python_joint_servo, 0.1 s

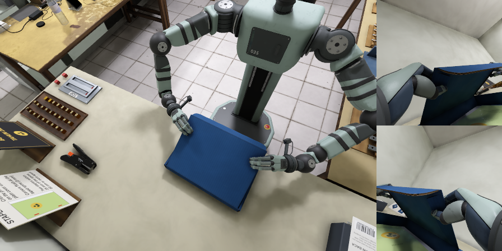R joints 89 38 22 86 -83 -5 -63, 529 -116 931, 31 89 -34, 48 16 86, 2, tips 13 34 103, 15 48 103, 4 48 103, -11 47 102. L joints 44 59 102 96 -34 -30 -85, 525 139 936, 34 -89 -29, -47 10 -88, 2, tips 11 -32 104, 14 -46 104, 3 -46 104, -11 -46 101. Torso joints 688. Base. Camera 812 91 1606, -38 -30 -87, -52 85 -6
right.servo_j([1.558, 0.661, 0.385, 1.500, -1.449, -0.084, -1.098])
right.gripper.move(0.002)
right.move_thumb(0.013, 0.034, 0.103)
right.move_index(0.015, 0.048, 0.103)
right.move_middle(0.004, 0.048, 0.103)
right.move_ring(-0.011, 0.047, 0.102)
left.servo_j([0.768, 1.026, 1.776, 1.674, -0.592, -0.525, -1.490])
left.gripper.move(0.002)
left.move_thumb(0.011, -0.032, 0.104)
left.move_index(0.014, -0.046, 0.104)
left.move_middle(0.003, -0.046, 0.104)
left.move_ring(-0.011, -0.046, 0.101)
torso.move(0.688)
base.move(0.000, 0.000, 0.000)

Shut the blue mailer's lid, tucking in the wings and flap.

right.servo_j([1.454, 0.681, 0.481, 1.454, -1.458, -0.149, -1.172])
right.gripper.move(0.000)
right.move_thumb(0.011, 0.058, 0.091)
right.move_index(0.017, 0.033, 0.097)
right.move_middle(0.004, 0.040, 0.100)
right.move_ring(-0.010, 0.044, 0.101)
left.servo_j([0.729, 0.988, 1.769, 1.620, -0.654, -0.600, -1.545])
left.gripper.move(0.000)
left.move_thumb(0.013, -0.057, 0.091)
left.move_index(0.017, -0.031, 0.097)
left.move_middle(0.004, -0.039, 0.100)
left.move_ring(-0.010, -0.042, 0.099)
torso.move(0.689)
